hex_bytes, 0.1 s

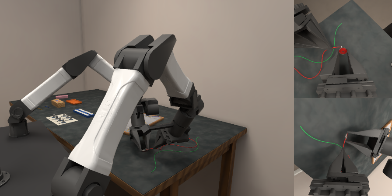R 36 351 719, -30 84 46, -34 -55 77, 0. L -5 361 730, 18 78 -60, -97 5 -23, 24. Camera 394, 0 23 97, 100 -1 0

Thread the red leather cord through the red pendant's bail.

800800800800800800FFF8027CD7FF8117FF805B2E
